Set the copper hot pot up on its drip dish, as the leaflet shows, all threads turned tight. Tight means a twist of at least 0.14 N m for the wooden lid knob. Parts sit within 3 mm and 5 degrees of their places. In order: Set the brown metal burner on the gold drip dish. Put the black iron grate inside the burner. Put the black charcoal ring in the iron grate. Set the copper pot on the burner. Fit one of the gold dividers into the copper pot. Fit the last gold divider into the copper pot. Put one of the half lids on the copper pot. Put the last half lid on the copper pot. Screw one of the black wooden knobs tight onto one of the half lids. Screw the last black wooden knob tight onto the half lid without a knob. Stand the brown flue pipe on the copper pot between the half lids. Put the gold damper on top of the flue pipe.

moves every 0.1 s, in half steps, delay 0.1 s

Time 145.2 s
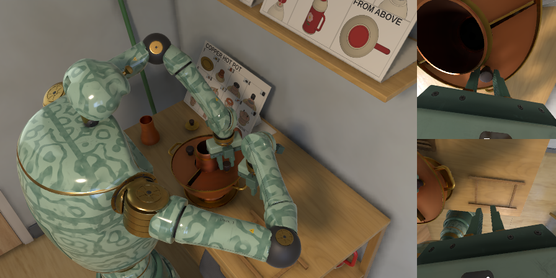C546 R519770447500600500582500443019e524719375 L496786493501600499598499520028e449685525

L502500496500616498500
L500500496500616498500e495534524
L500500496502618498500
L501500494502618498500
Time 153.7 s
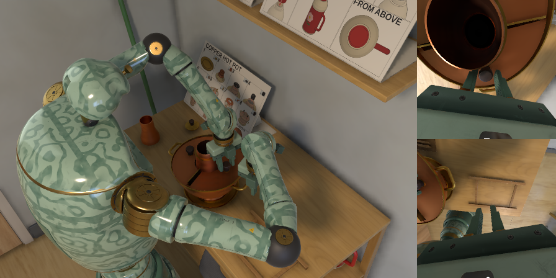C546 R519770447500600500582500443019e524719375 L496787492502600500586499551035e450682521

L500500500
L500500500500500500492
hold
L500500500500504500492
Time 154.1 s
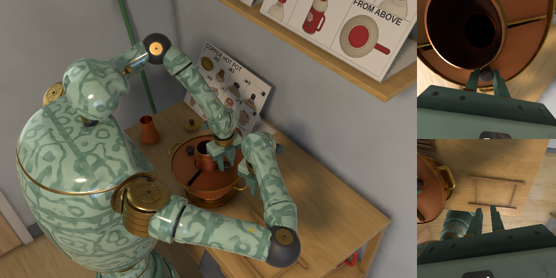C546 R519770447500600500582500443019e524719375 L496787492501600500586499551028e450682521

L500500498500542500500
L498500498500588500500
L498498498500608500500
L498498498502612498500
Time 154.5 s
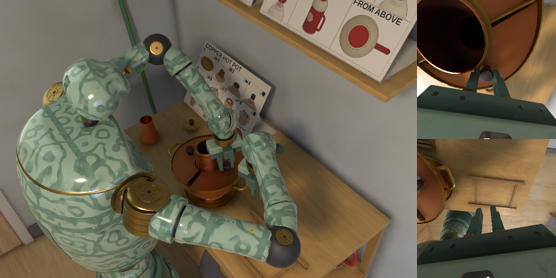C546 R519770447500600500582500443019e524719375 L496787492501600500598499520028e449685524

L498500498502612498500e495528524
L498500496502610498500
L498498496500610498500
L498498498500612498500
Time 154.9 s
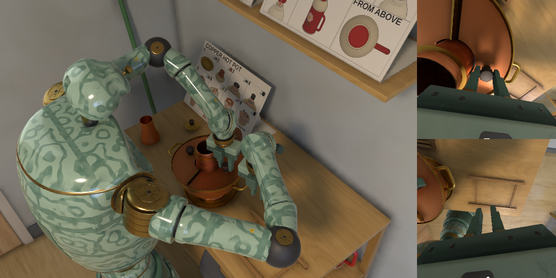C546 R519770447500600500582500443019e524719375 L495787491501600500579499439028e448692530

L498500500502612498500
L500500498502612498500
L500500498502612500500
L500500500502612498500e497526508
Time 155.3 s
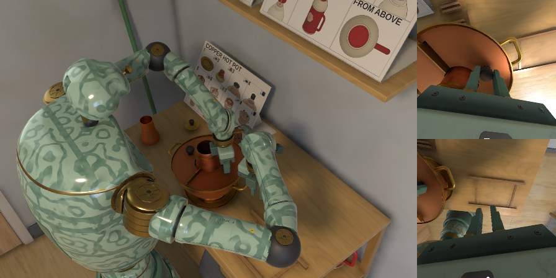C546 R519770447500600500582500443019e524719375 L495787491501600499506499400028e446700535

L500498500502612498500
L500498500502612498500
L498500500502610498500
L498500500502612498500
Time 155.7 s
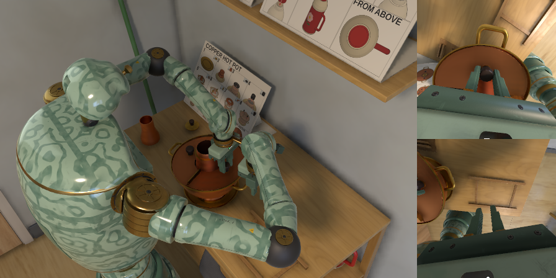C546 R519770447500600500582500443019e524719375 L495787491501600499429500430028e445706537

L500500500502612496500
L500500500502612496500
L500500500502612496500
L500502500502612496500
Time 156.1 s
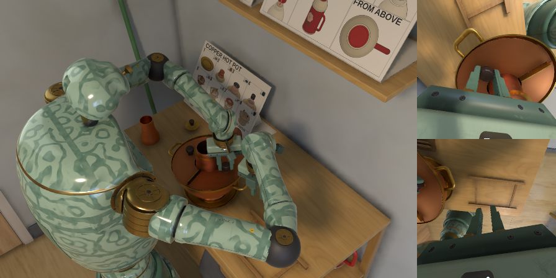C546 R519770447500600500582500443019e524719375 L495787490500600499400500508028e444712539

L500500500502612498500
L500500500500612498500
L500500502500612498500e493518505
L500500502500612498500
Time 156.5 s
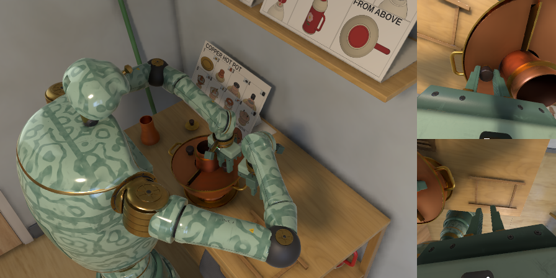C546 R519770447500600500582500443019e524719375 L495787490501600500441501580028e442718539

L500500500500612498500
L500500500500612498500
L500500500500610498500
L500500500502610498500
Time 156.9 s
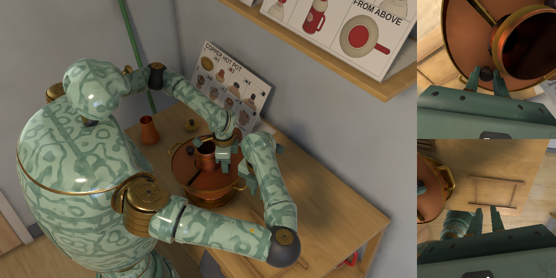C546 R519770447500600500582500443019e524719375 L495787491501600500522500598028e441722540

L500500500502592498500
L500500500500570500500
L500500500500546500500
L500500500500528498500
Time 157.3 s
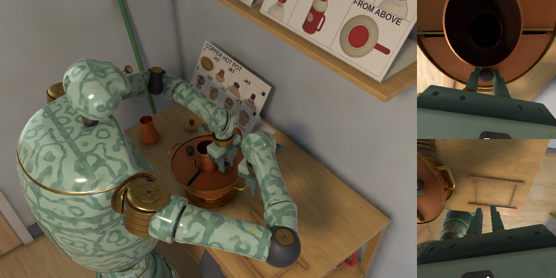C546 R519770447500600500582500443019e524719375 L495787491501600499579500561028e440726539

L500500500500518498500
L500500500500512498500
L500500500500508500500
hold
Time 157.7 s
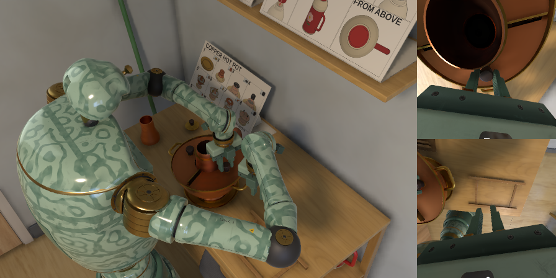C546 R519770447500600500582500443019e524719375 L495787491501600499588500547028e440727539

hold
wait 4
L500498498500502498500
L500498498500506498500
L500498500500510498500
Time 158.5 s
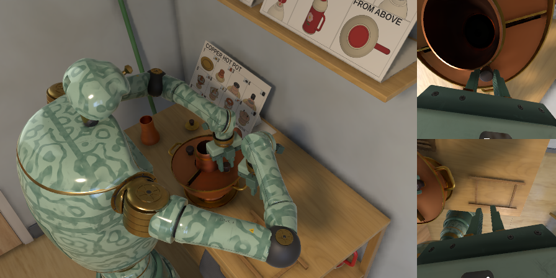C546 R519770447500600500582500443019e524719375 L495787491501600499589500545028e440727539

L500500500500510500500
hold
hold
hold
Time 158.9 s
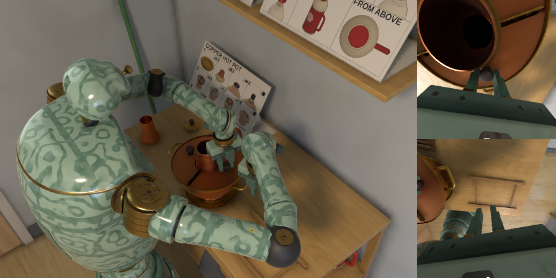C546 R519770447500600500582500443019e524719375 L495787491501600499592500540028e440728539

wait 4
L500498498500514498500
L498498496502530498500e493530491
L499498494502536498500e478602461
L498498496500534498500e464656415
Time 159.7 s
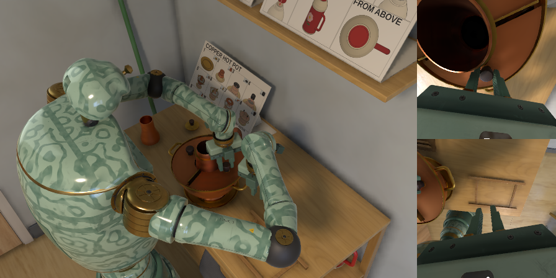C546 R519770447500600500582500443019e524719375 L495787491501600500595499530028e439730538

L500504504500528498500e462644391
L499506506502516500500e477578423
L498504504
hold
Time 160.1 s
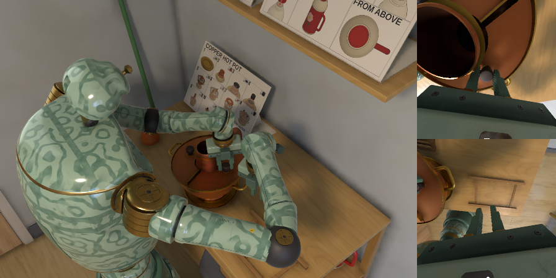C546 R519770447500600500582500443019e524719375 L495787490501600499600499510028e433756521

hold
hold
hold
hold
L500500500500504498500e496512485
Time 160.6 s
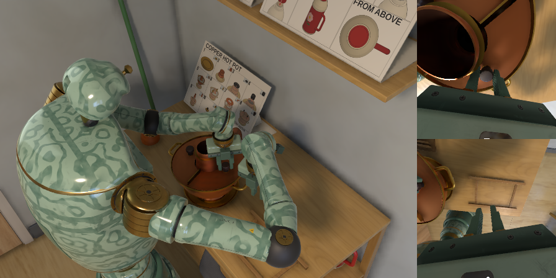C546 R519770447500600500582500443019e524719375 L495787491501600499600500509028e433756521

L500500500500508498500e495518475
L498500500500508498500e493518473
L498500500500508498500e493516473
Le496512481
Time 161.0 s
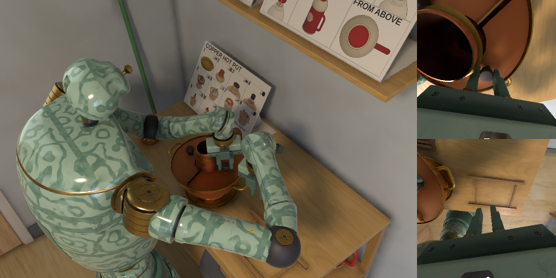C546 R519770447500600500582500443019e524719375 L495787491501600499600499504028e432759517

hold
hold
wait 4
L500500498500502498510
L500500498500502498507
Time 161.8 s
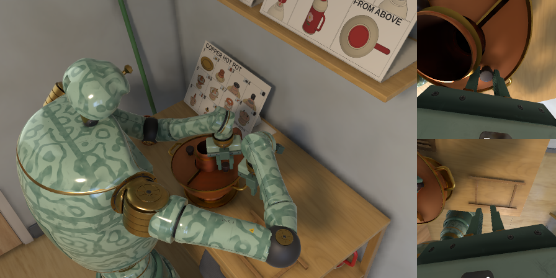C546 R519770447500600500582500443019e524719375 L495787491501600499600499503028e432760515

hold
hold
L498492500500486500500
L498478500500464500500e515466548
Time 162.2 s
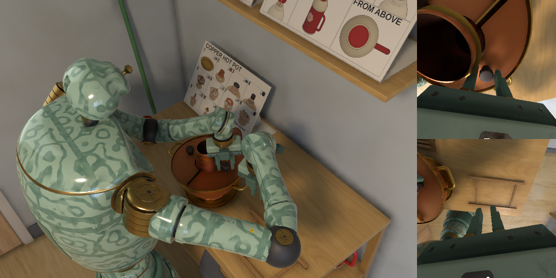C546 R519770447500600500582500443019e524719375 L495787491501600499600499502035e432761514

L500476500498440500500e518444569
L500488500498418502500e515446560
L500496500498406502500
L498498500498402500500
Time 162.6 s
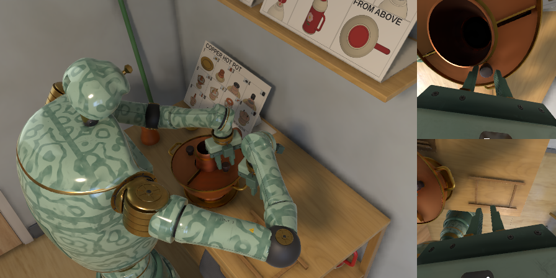C546 R519770447500600500582500443019e524719375 L495784491501600500590499544035e435751526

L498498500498402500500
L498498500498402500500e502484514
L500498500498402500500
L500498498498402500500
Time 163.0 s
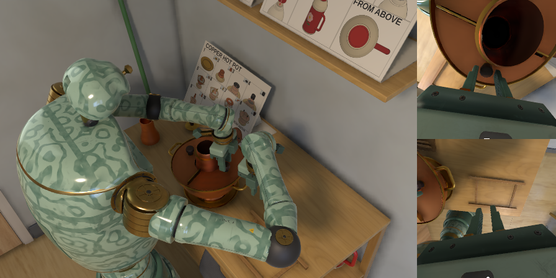C546 R519770447500600500582500443019e524719375 L495783491501600500536500593035e436746530

L500506500498412500500
L498520500498430502500e496506502
L498520500498454500500
L498510498500480500500
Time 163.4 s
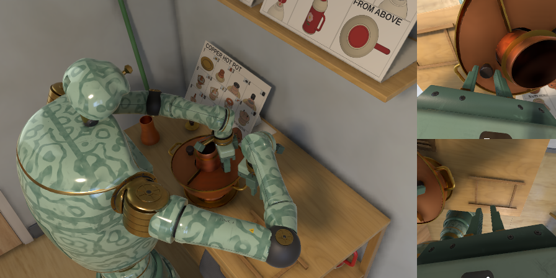C546 R519770447500600500582500443019e524719375 L495786491501600500472501596035e436744532

L500502500
hold
hold
hold
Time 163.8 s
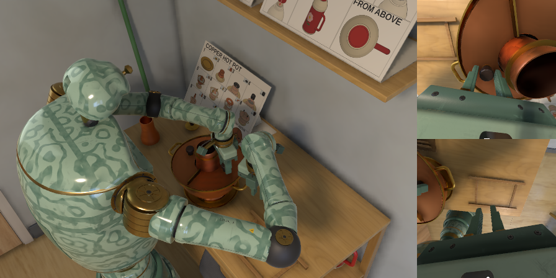C546 R519770447500600500582500443019e524719375 L495787490501600500463501593035e436745532

L498498500500500500492
hold
L500500500500500500492
hold
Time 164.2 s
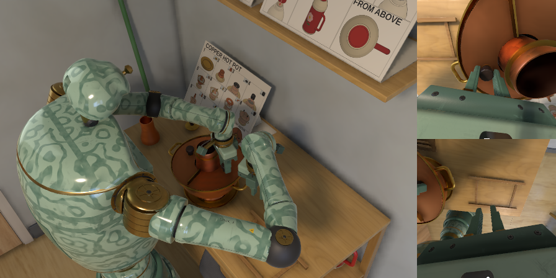C546 R519770447500600500582500443019e524719375 L495787490501600500463501593028e436745532

L498500500500512500492
L498500500500530500500
L500500500500544500500
L500500500500554498500
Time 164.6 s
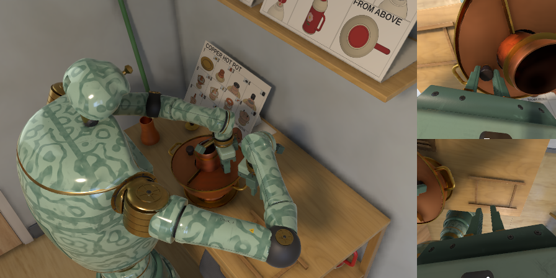C546 R519770447500600500582500443019e524719375 L495787490501600499477501597028e436745532

L500500500502550498500
L500500500502534500500
L500500500500522500500
L500500500500516500500
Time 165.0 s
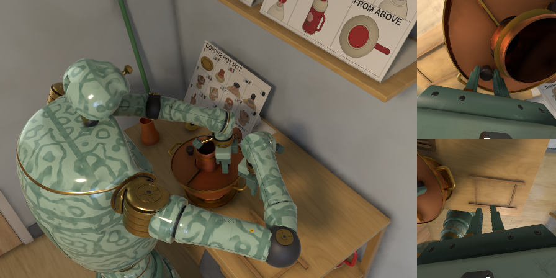C546 R519770447500600500582500443019e524719375 L495787490501600500508500600028e436746531

L500500500500512500500
hold
hold
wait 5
L500500500500508500500
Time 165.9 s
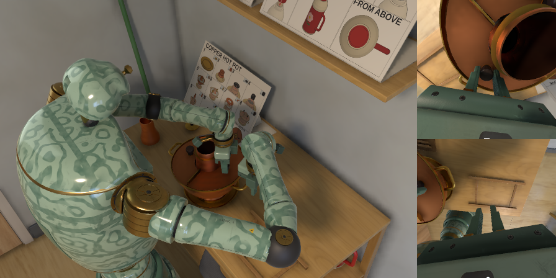C546 R519770447500600500582500443019e524719375 L495787490501600499514500599028e436747531

L500500500500516500500e497508494
L500500500500520500500
L500500500500520498500
L500500500500516498500
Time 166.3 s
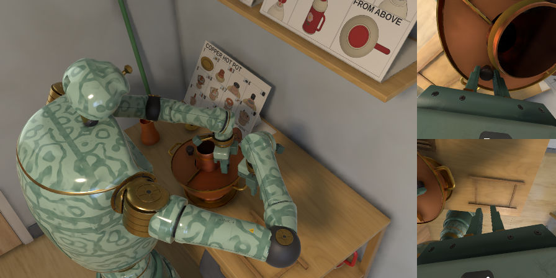C546 R519770447500600500582500443019e524719375 L495787490501600499523501597028e435748530

L500500500500512500500
L500500500502508500500
hold
hold
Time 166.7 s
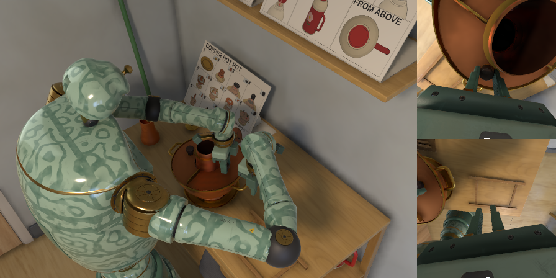C546 R519770447500600500582500443019e524719375 L495787490501600499531500595028e435748530

hold
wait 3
L500500502500502500510
L500500502500502500508
hold
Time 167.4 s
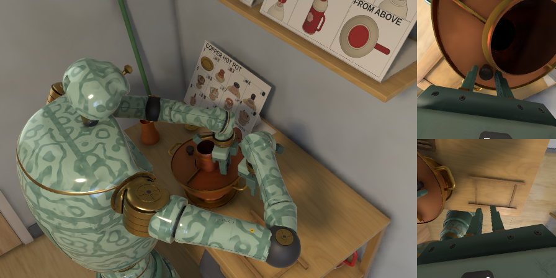C546 R519770447500600500582500443019e524719375 L495787491501600499531500595038e435748530

L498498498
L498484498
L498458500
L493430507500498500500
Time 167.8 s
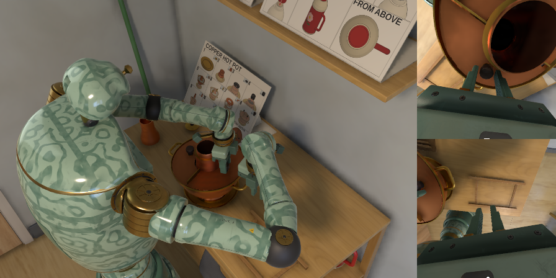C546 R519770447500600500582500443019e524719375 L495784490501600499532500595036e436747530

L484410516500496500500
L466416532500492500500
L445440554500486500500
L431468571500480502500e443472574
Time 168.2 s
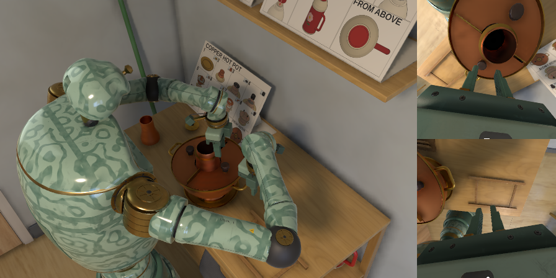C546 R519770447500600500582500443019e524719375 L490767496502600500527499596036e437734540

L427486576500478502500e429488570
L424498578500478502500
L422504580500478504500
L422510580500478504500
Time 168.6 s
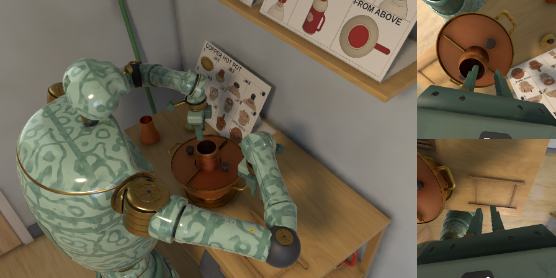C546 R519770447500600500582500443019e524719375 L474765512502600500511500599036e421730555

L424518578500478502500
L426528578500478502500e394520530
L427538576500480502500
L429542574500480502500
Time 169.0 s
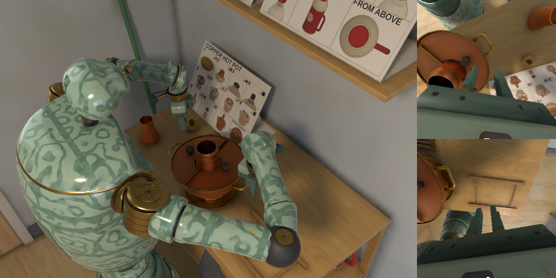C546 R519770447500600500582500443019e524719375 L458770529501600500495501600036e399731565

L429542574502480502500
L429542572502480500500
L429542572502480500500
L429542572500480500500
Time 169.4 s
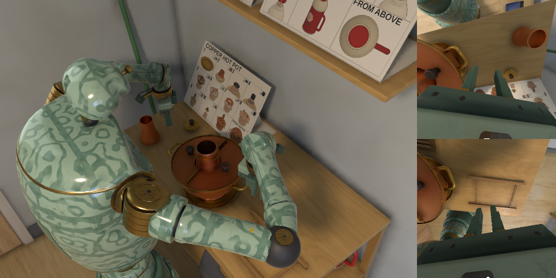C546 R519770447500600500582500443019e524719375 L442779546501600500480500598036e375734566

L431542573500480500500
L431540573502480502500
L431540573502482502500
L438536565500484500500
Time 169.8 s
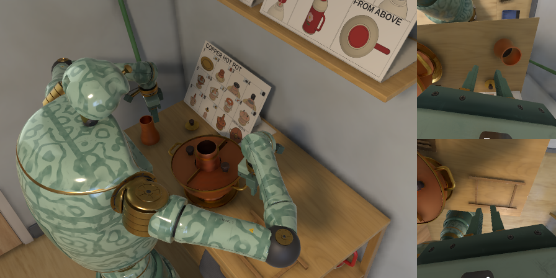C546 R519770447500600500582500443019e524719375 L427789562500600500465500594036e356729564

L447530554500484498500
L463522540502488500500
L477512524
L489506511500498500500
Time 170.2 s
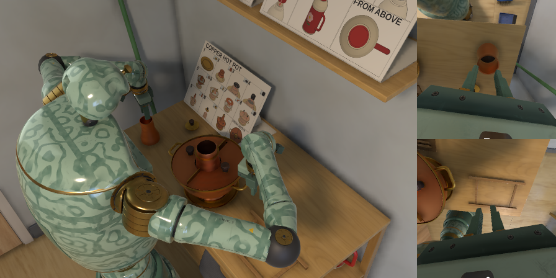C546 R519770447500600500582500443019e524719375 L417795572500600500456500590036e347722563

hold
hold
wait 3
L500506498500498500540
L500514496500498500540
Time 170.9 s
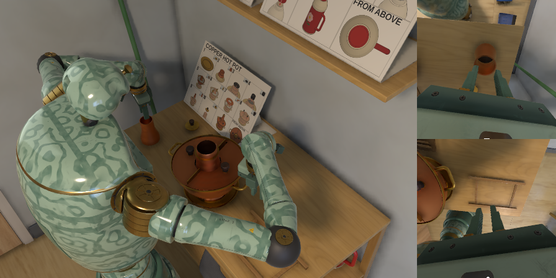C546 R519770447500600500582500443019e524719375 L416795573500600500456500590036e346721563

L501518494500498500537
L500518496
L498520496
L498524496
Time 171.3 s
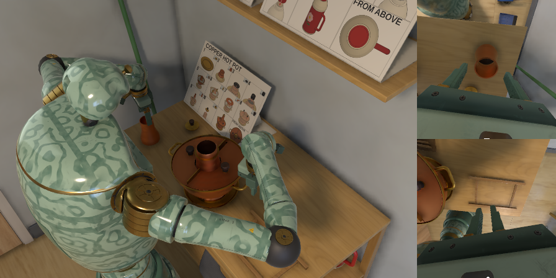C546 R519770447500600500582500443019e524719375 L416799572500600500454500589082e347723562

L500532500
L500540500
L500536500
L500526500
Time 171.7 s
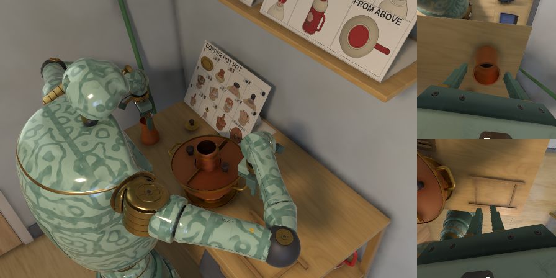C546 R519770447500600500582500443019e524719375 L416806572500600500454500589082e348727562

L498512500
hold
hold
hold
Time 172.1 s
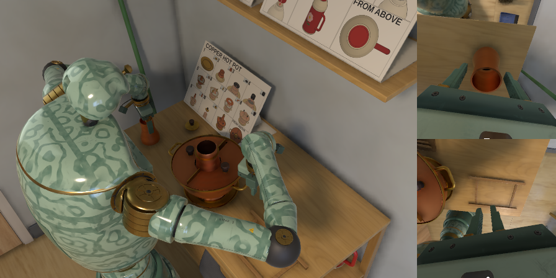C546 R519770447500600500582500443019e524719375 L416810572500600500454500589082e349729561

L500500500500500500460
L500500500500500500460
L500498498500500500460
L500498498500500500490
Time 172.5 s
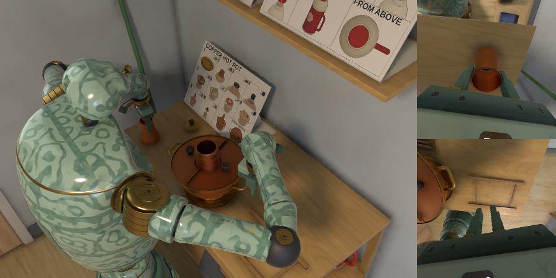C546 R519770447500600500582500443019e524719375 L416810572500600500454500589055e349729561

L500498500500500500490
L500498500500500500490
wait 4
L502474496
L509448489
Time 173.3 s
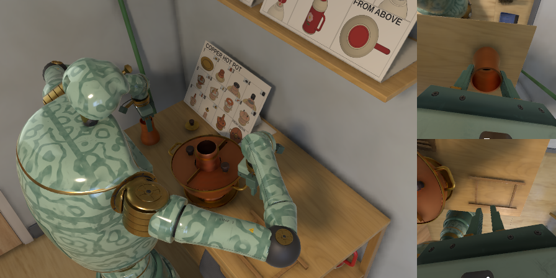C546 R519770447500600500582500443019e524719375 L416810572500600500454500589056e349729561

L523432473
L537426456
L546424447
L549426443
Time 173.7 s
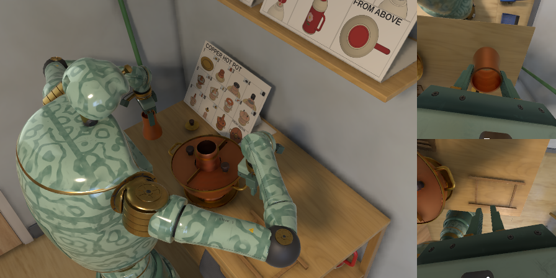C546 R519770447500600500582500443019e524719375 L422794565500600500454500589056e350726563

L549428443
L549428443
L551428442
L551428442
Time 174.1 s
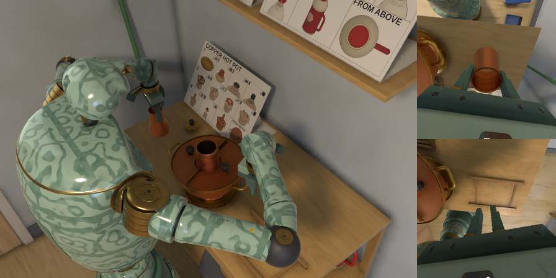C546 R519770447500600500582500443019e524719375 L433779553500600500454500589056e360728566

L553430442500500500500
L556434438
L556438436
L556438436
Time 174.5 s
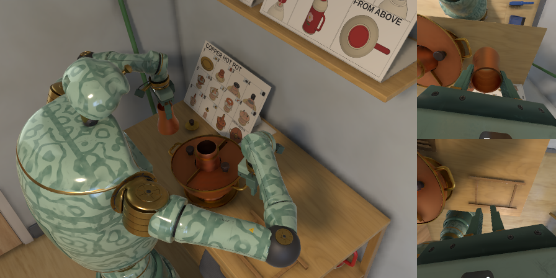C546 R519770447500600500582500443019e524719375 L445764540500600501454499589056e378726569

L556438436
L556442436
L558448432e597464479
L561456429
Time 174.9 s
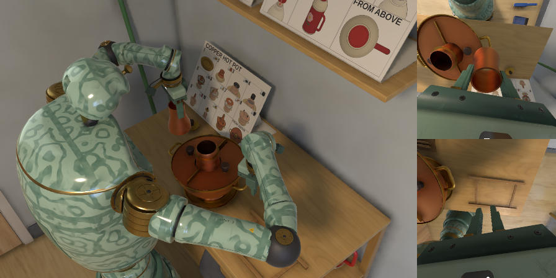C546 R519770447500600500582500443019e524719375 L458751526499600501454499589056e400717569

L565470427
L567482425
L562490431
L556494438498500498500
